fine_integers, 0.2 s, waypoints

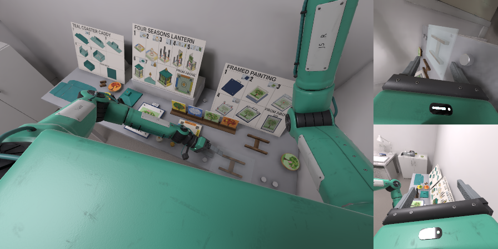R 596 66 660, 29 92 -26, 93 -20 32, 110. L 390 -56 53, -12 -91 -39, 6 39 -92, 80. Base. Camera 121 18 771, 48 13 -87, 26 -97 0
59569,6649,66041,-14814,-15367,-14607,11000,38974,-5646,5328,-1734,-25618,16916,7966,0,0,0

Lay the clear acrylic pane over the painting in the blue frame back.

59570,6630,66039,-14812,-15380,-14613,11000,38843,-6705,5156,-1723,-25633,16905,7966,1,1,-1
